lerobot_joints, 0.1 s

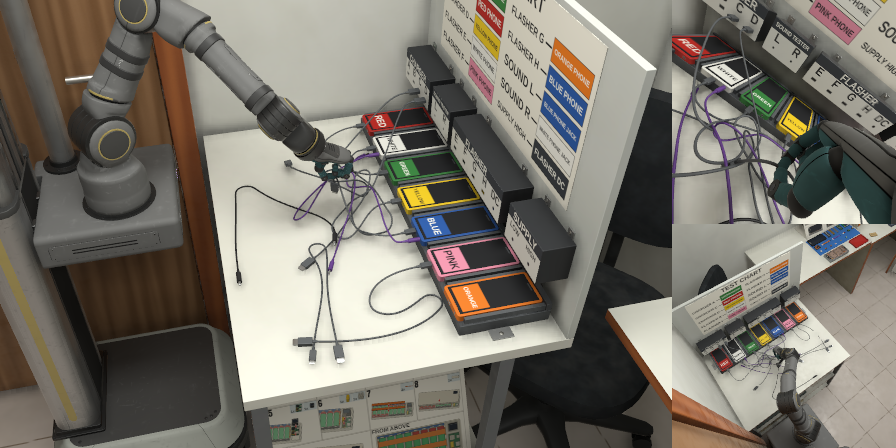R joints -27 25 -59 115 -104 -41 108, 496 -112 898, 1 17 -99, 100 -8 0, 0, tips 15 34 90, 17 41 91, 6 38 53. Torso joints 487. Base. Camera 253 -1234 1760, 16 74 -65, 97 -22 -1
{"j1.pos": -27.2, "j2.pos": 25.0, "j3.pos": -58.6, "j4.pos": 115.0, "j5.pos": -104.4, "j6.pos": -40.6, "j7.pos": 108.4, "grip.pos": 0, "thumb_x.pos": 15.0, "thumb_y.pos": 33.8, "thumb_z.pos": 90.0, "index_x.pos": 16.6, "index_y.pos": 41.2, "index_z.pos": 90.6, "middle_x.pos": 5.5, "middle_y.pos": 37.7, "middle_z.pos": 52.6, "t1.pos": 486.8, "forward.pos": 0.0, "left.pos": 0.0, "turn_left.pos": 0.0}

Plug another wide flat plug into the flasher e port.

{"j1.pos": -18.9, "j2.pos": 27.5, "j3.pos": -54.6, "j4.pos": 111.9, "j5.pos": -99.7, "j6.pos": -52.1, "j7.pos": 109.0, "grip.pos": 0, "thumb_x.pos": 15.6, "thumb_y.pos": 42.3, "thumb_z.pos": 85.1, "index_x.pos": 17.8, "index_y.pos": 33.4, "index_z.pos": 85.4, "middle_x.pos": 5.5, "middle_y.pos": 37.4, "middle_z.pos": 52.8, "t1.pos": 486.8, "forward.pos": 0.0, "left.pos": 0.0, "turn_left.pos": 0.0}
